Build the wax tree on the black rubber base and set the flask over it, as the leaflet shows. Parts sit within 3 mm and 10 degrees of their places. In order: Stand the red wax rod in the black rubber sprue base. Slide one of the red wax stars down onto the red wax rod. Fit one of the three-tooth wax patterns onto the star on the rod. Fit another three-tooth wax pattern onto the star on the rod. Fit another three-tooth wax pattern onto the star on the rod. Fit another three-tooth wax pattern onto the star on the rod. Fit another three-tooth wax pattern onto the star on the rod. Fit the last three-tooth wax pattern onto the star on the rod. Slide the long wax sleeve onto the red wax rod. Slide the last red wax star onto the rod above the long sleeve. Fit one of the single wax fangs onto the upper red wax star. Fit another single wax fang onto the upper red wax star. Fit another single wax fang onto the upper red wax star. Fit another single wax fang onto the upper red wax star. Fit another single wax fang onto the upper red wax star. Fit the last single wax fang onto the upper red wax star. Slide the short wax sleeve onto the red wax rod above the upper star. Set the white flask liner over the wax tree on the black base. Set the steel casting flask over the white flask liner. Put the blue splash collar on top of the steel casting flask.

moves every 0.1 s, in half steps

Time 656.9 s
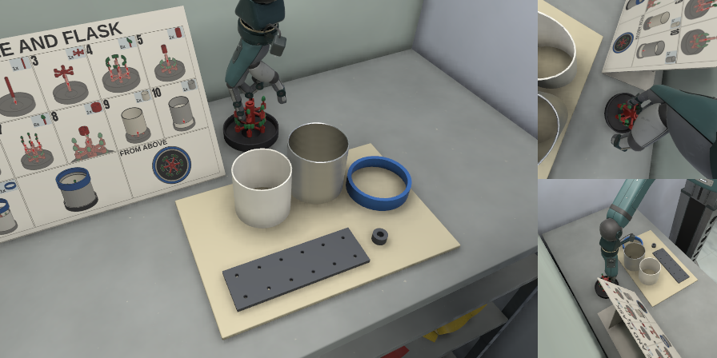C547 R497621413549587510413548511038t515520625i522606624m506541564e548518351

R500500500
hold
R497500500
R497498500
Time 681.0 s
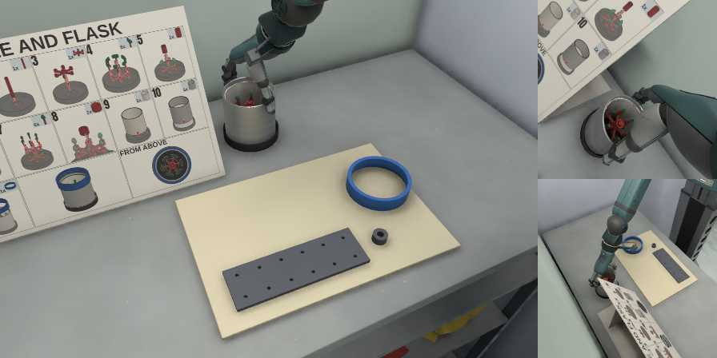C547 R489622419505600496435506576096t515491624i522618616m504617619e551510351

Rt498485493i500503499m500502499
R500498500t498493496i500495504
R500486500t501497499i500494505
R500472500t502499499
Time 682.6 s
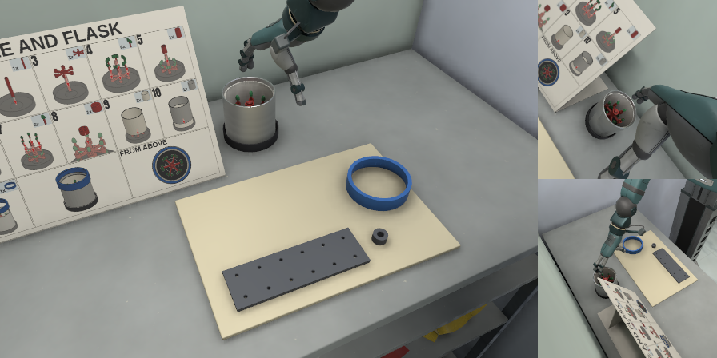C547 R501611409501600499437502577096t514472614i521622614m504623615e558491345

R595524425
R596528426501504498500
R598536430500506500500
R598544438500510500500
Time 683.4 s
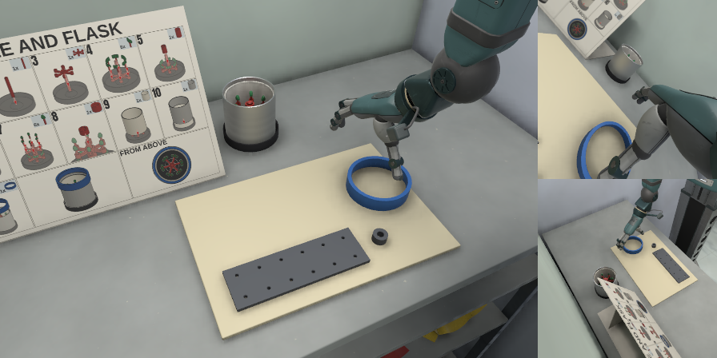C547 R540626382500600500447500585096t515472614i521622614m504623615e566487348

R540538483
R520532491498502499500
R508520496
hold
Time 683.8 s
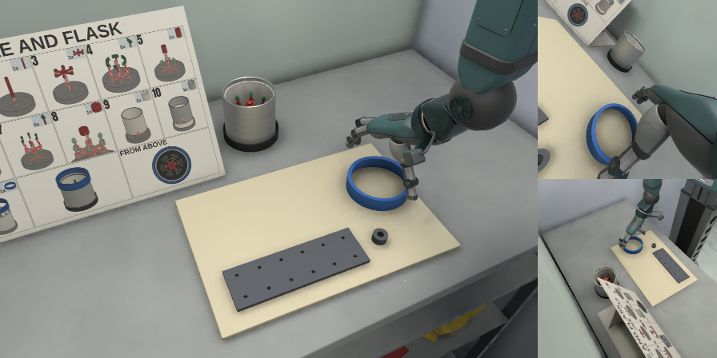C547 R545633379500600500449500586096t515472614i521622614m504623615e566492352

hold
hold
hold
R501510506
R499520507
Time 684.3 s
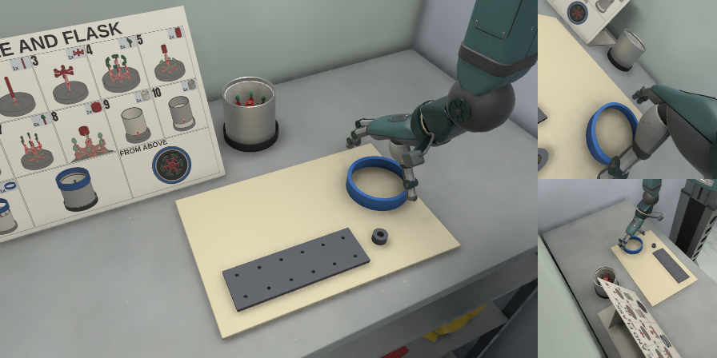C547 R545634380500600500449500586096t515472614i521622614m504623615e566493352

R501524506
R500522503
R500518500
R500514500
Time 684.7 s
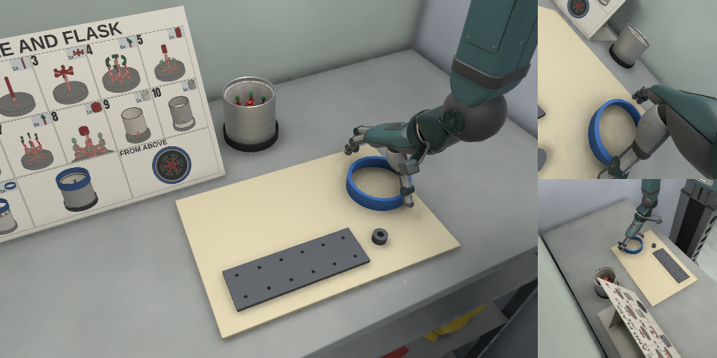C547 R545638381500600500449500586096t515472614i521622614m504623615e565497354

R500508500
R501504498500500500500
hold
hold
Rt500503503i500493505m500494505
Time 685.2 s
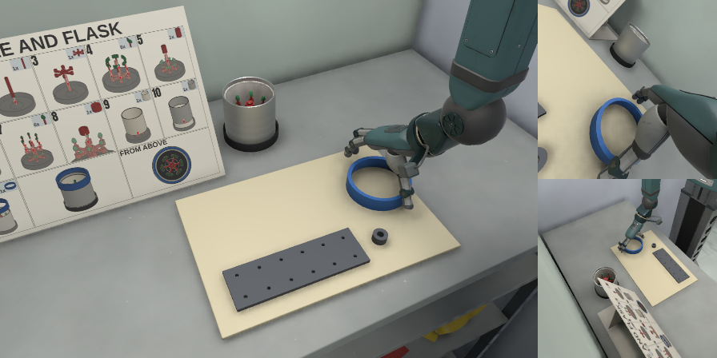C547 R545639380500600500449500586096t515472614i521622614m504623615e565498355

Rt500512507i500487508m500488508
Ri500487509m500488508
Ri500487507m500487506
Rt501502501i500488504m500488503
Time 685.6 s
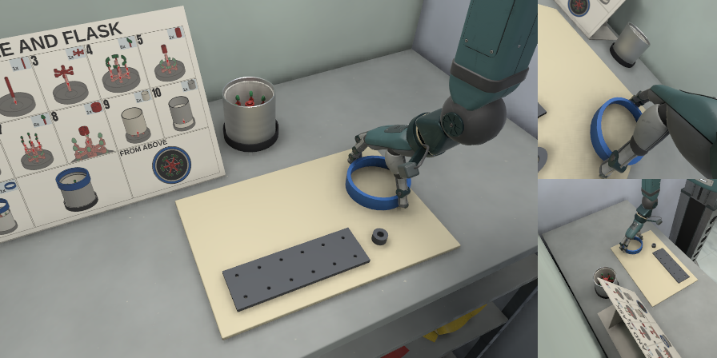C547 R545639380500600500449500586096t515482620i521609623m504610623e565498355

Rt501494496i500498500m500500499
Rt500499499i500498501m500503499
Rt499508502i500498501m500502500
Rt500512504i500490503m500495502
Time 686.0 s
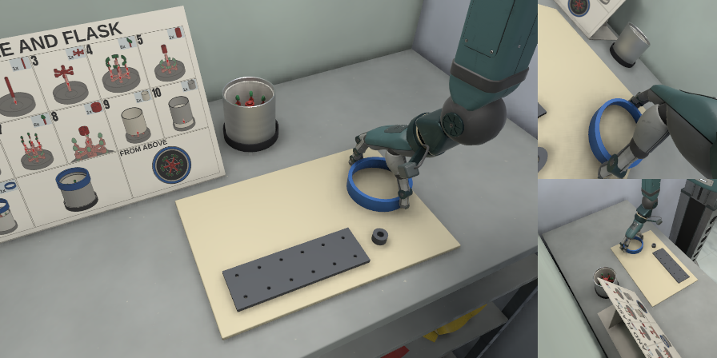C547 R545639380500600500449500586096t515480618i521606624m504608624e565498355

Ri500489503
Rt500506502
Ri499488504
hold
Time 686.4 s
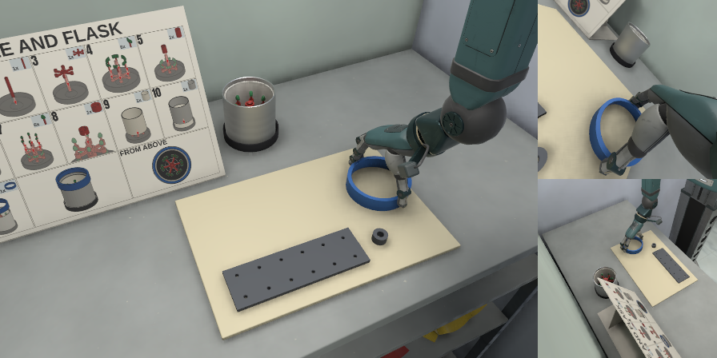C547 R545639380500600500449500586096t515484620i522606624m504605625e565498355

R500500500
R502494501
R502486501i499489503
R500476500
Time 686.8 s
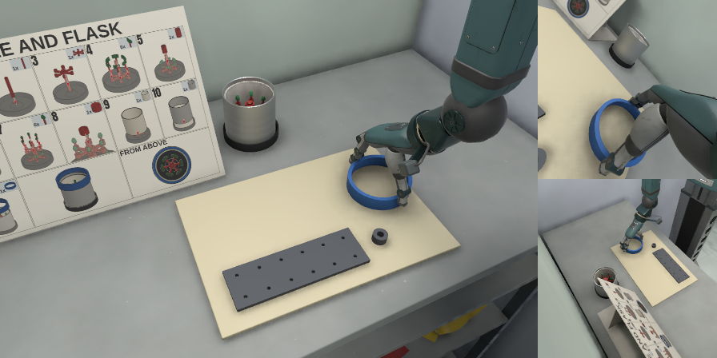C547 R545638381500600500449500586096t516483620i521606624m504605625e565497354

R500474500i499488503
R500482500
hold
hold
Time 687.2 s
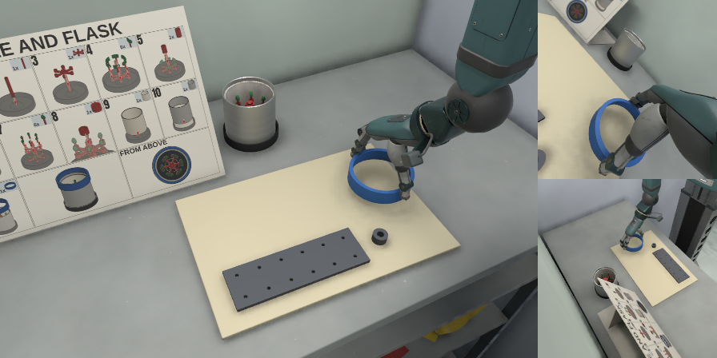C547 R545634380500600500449500586096t516483620i521605624m504605625e566493353

hold
R493482505
R483466512
R464458525502496501500
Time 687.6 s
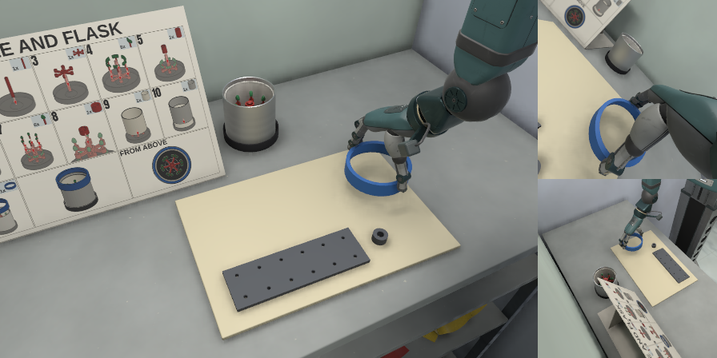C547 R543630382500600500449500586096t516483620i521605624m504605625e566490351

R444456540502494501500
R423452553502492501500
R411446561500492503500
R407440563500492503500t498505501
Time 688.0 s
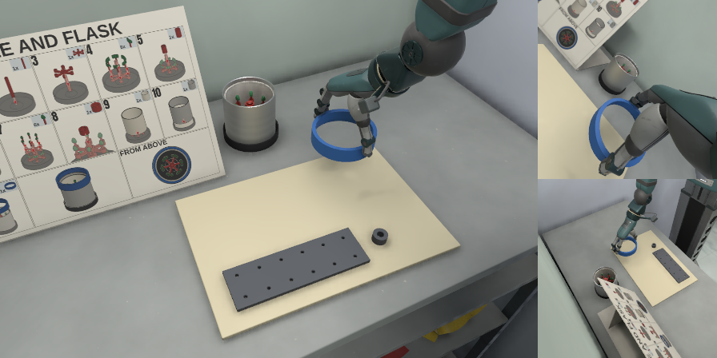C547 R529621392499600501445499583096t516483620i521605624m504605625e565485346

R406438565500494503500
R401448567500494503500
R397460569500492500500
R397472569500492500500
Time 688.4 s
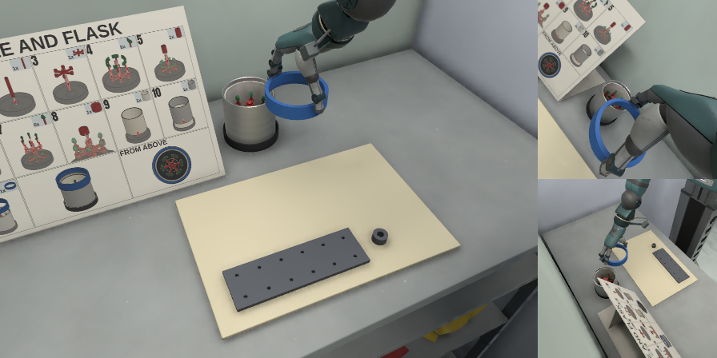C547 R506609408499600500440499580096t515483620i521605624m504604625e561487344

R400482565500492500500
R413494556500494500500
R429506545500494500500
R455518530
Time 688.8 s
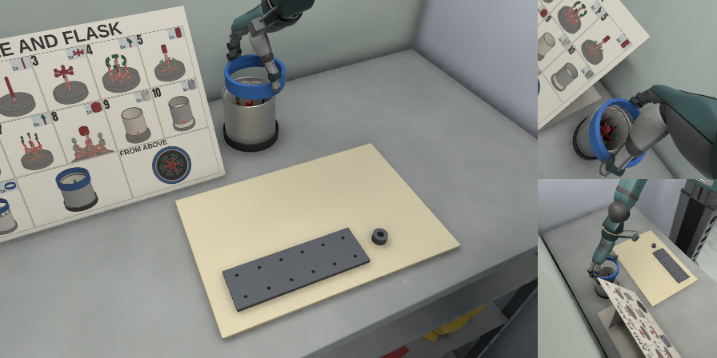C547 R489609420500600499436500577096t515483620i521605624m504604625e555498348

R476524517502498501500
R491518505
hold
R500500500t500505501i499488503
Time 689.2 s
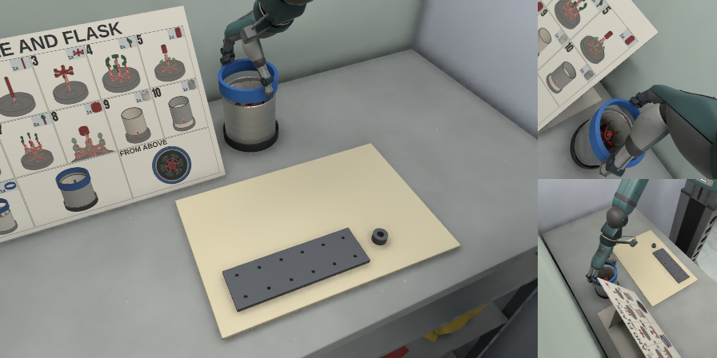C547 R487612421500600500436500577096t515483620i521605624m504604625e553504349

hold
hold
R500506500
R500512500
R500514500
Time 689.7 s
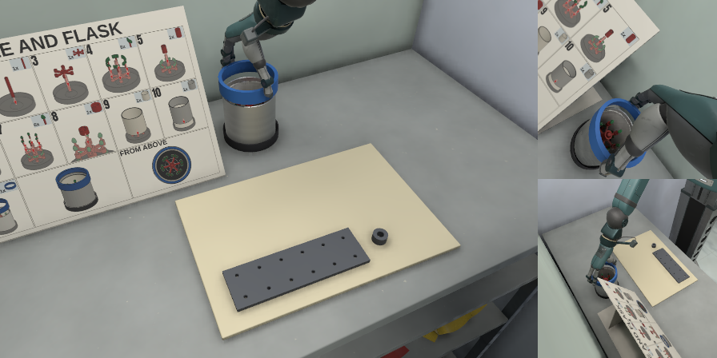C547 R487613421499600500436500577096t515482620i521605624m504604625e553504349

R501512498
R501512498
R501512498
R500510500
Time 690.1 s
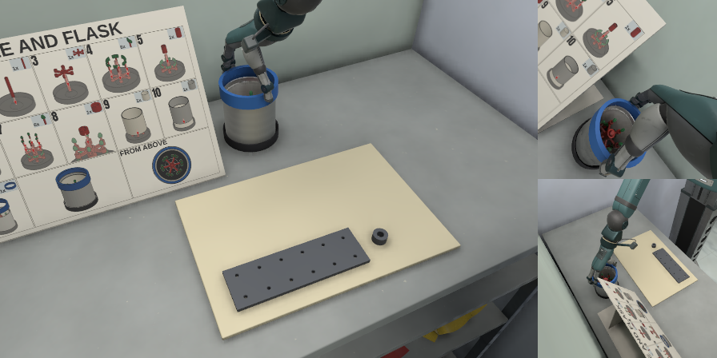C547 R487616421499600500436500577096t515482620i521605624m504604625e552506350

R502508501
R502506501
R500502500
hold
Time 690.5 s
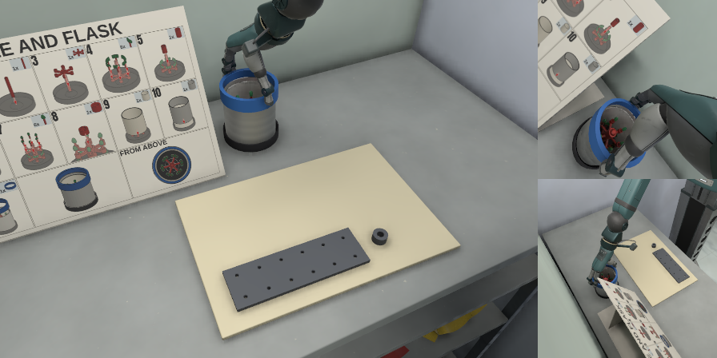C547 R487617421499600500436500577096t515482620i521605624m504604625e552507350

hold
Rt498504501i499492502
Rt500501500i500497501m500499500
Rt500499499i500501499m500501500
Rt500497499i500503498m500504500
Rt500496498i500505497m500506498
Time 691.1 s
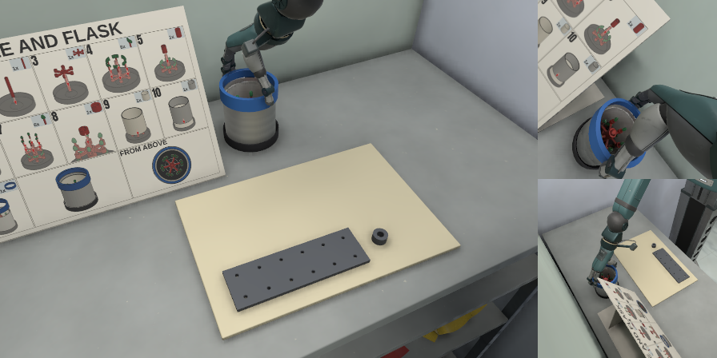C547 R487617421499600500436500577096t515480618i521606623m504605625e552507350

Rt500493496i500511494m500512493
Rt499496498i500509495m500510494
Rt501500500
R500498500t501502501i500502499
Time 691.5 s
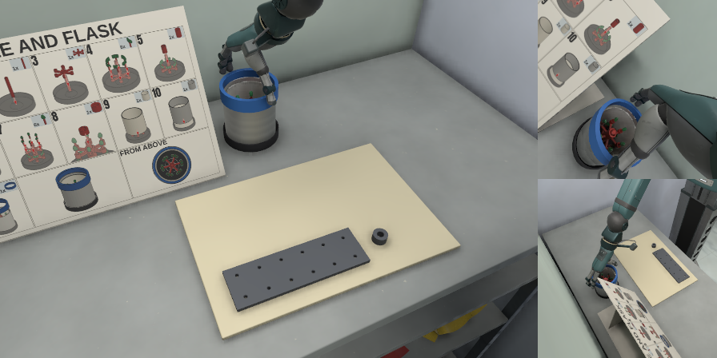C547 R487617421499600500436500577096t514475616i521616618m504617619e552507350

R500488500
R500476500
R500460500
R505450497
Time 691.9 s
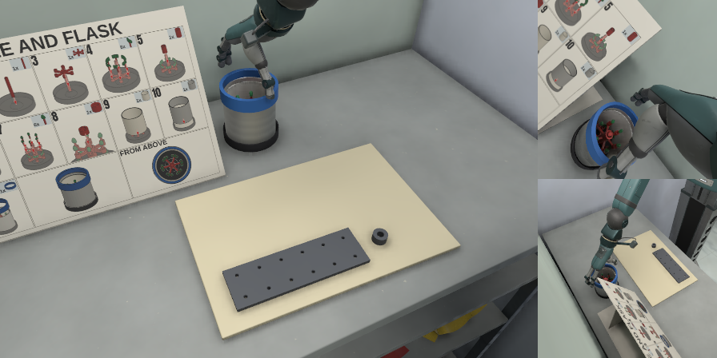C547 R487613421499600500436499577096t516477617i521616618m504617619e553504349

R517440483
R532436464
R547434448
R554434441498502499500
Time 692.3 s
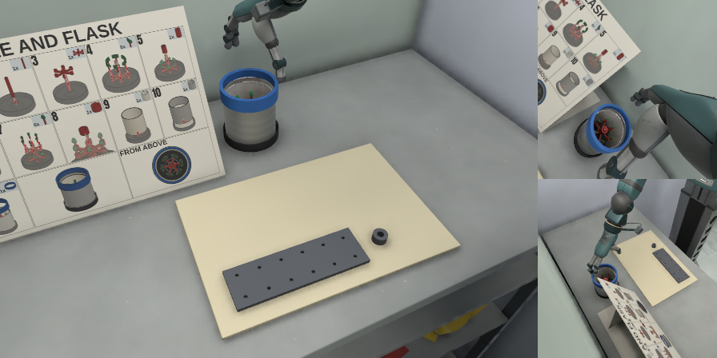C547 R493599414499600501436499577096t516477617i521616618m504617619e558489343

R549440447
R537450458
R526476472498500499500
R517500483
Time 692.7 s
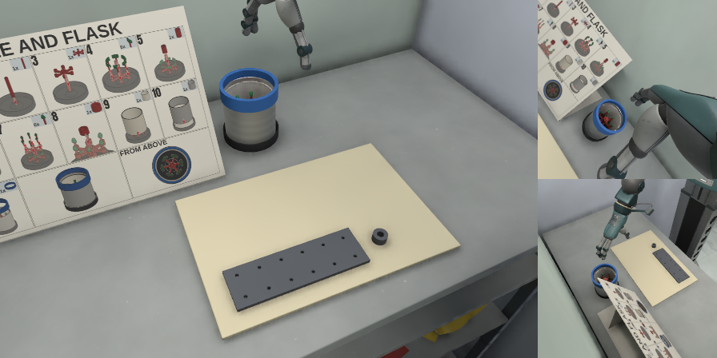C547 R501589405499600500437499577096t516477617i521616618m504617619e564476336

hold
R501504498
hold
hold
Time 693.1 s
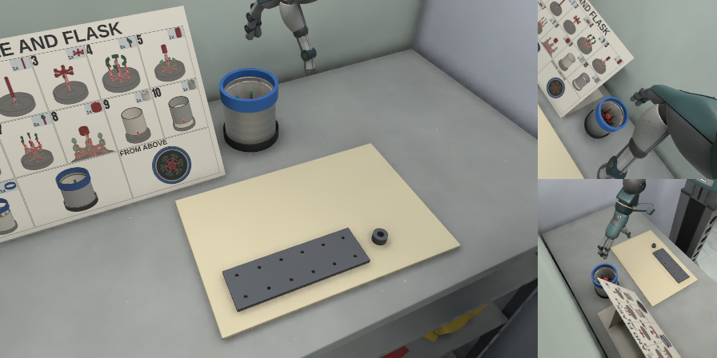C547 R502590404499600500437500577096t516477617i521616618m504617619e564476336

hold
hold
hold
hold
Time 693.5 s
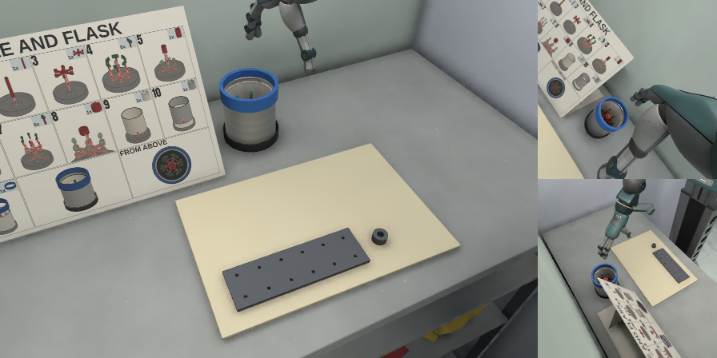C547 R502590404499600500437500577096t516477617i521616618m504617619e564476336

hold
hold
hold
hold
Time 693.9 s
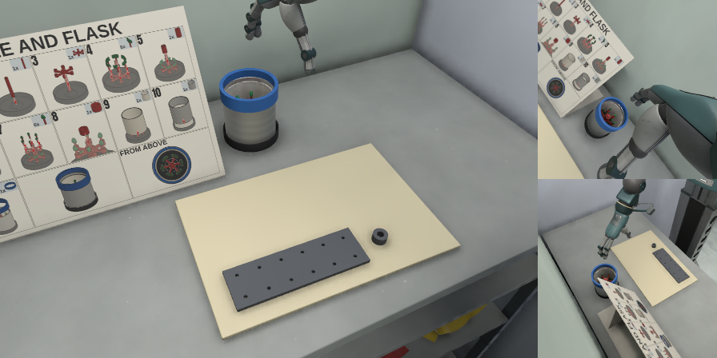C547 R502590404499600500437500577096t516477617i521616618m504617619e564476336

done
